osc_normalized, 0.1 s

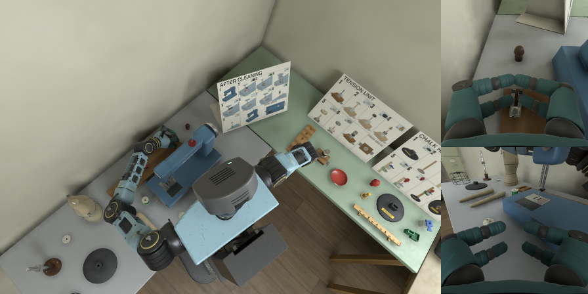R 195 -26 64, 46 85 -26, 88 -47 0, 22, tips 19 -19 109, 19 19 109, -19 19 109, -19 -18 109. L 539 -84 47, 21 -79 -57, -97 -25 0, 0, tips 19 6 109, 19 -7 109, -19 -9 110, -19 15 110. Base. Camera 5 163 1290, 25 -31 -92, -56 -82 12

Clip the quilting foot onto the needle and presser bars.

[0.000, 0.000, 0.000, 0.000, 0.000, 0.000, 0.61, 0.000, 0.000, 0.000, 0.000, 0.000, 0.000, 0.000, 0.000, 0.000, 0.000, 0.000, 0.000, 0.000, 0.000, 0.000, 0.000, 0.000, 0.000, 1.00, 0.000, 0.000, 0.000, 0.000, 0.000, 0.000, 0.000, 0.000, 0.000, 0.000, 0.000, 0.000, 0.000, 0.000, 0.000]
